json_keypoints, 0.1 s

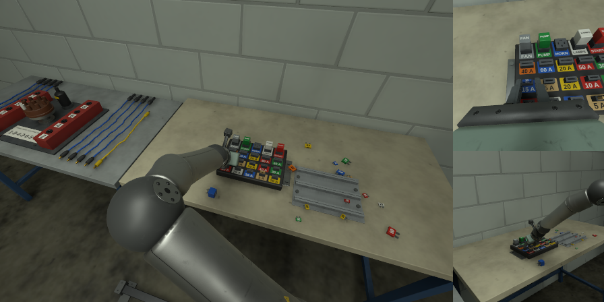R 572 329 64, 70 0 -71, 0 -100 1, 27. Base. Camera 10 174 688, 67 20 -71, 28 -96 0
{"arm": {"points": [487.4, 329.3, 149.3, 571.9, 352.1, 64.0, 571.8, 305.4, 64.3]}, "base": [0.0, 0.0, 0.000]}

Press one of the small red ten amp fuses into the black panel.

{"arm": {"points": [492.7, 298.5, 167.0, 569.7, 328.2, 76.8, 573.8, 281.6, 77.1]}, "base": [0.0, -0.1, 0.000]}
